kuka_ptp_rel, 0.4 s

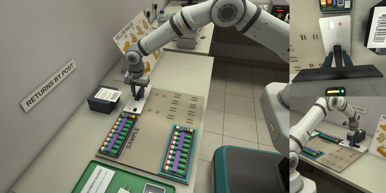R joints 1 57 70 0 53 -87, 736 -7 796, 0 0 -100, 100 -6 0, 33. Torso joints 456. Base. Camera 515 664 1408, 20 -72 -66, -97 -23 -5

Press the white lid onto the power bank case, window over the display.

PTP_REL {A1 0.01, A2 0.28, A3 -0.27, A4 0.00, A5 0.10, A6 -0.01}
GRIP(15.4)
